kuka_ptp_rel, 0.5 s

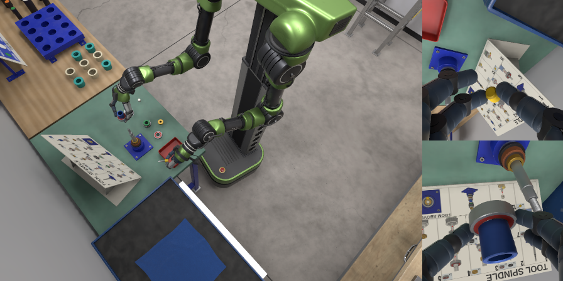R joints -4 5 103 -19 -67 -102, 621 -167 1083, 43 39 -81, -52 85 13, 45, tips 0 -27 146, 12 29 147, -12 40 146. L joints -4 -14 126 -18 -52 -126, 525 181 1131, 51 -27 -82, 75 61 26, 12, tips 0 12 146, 12 -24 147, -12 -11 147. Torso joints 832. Base. Camera 592 595 2257, -23 -33 -92, -86 51 3

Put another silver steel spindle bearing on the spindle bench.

R: PTP_REL {A1 4.32, A2 0.43, A3 -18.94, A4 -1.13, A5 18.89, A6 2.54}
R: GRIP(29.6)
L: PTP_REL {A1 -0.06, A2 0.01, A3 0.00, A4 -0.08, A5 -0.02, A6 0.06}
L: GRIP(0.0)
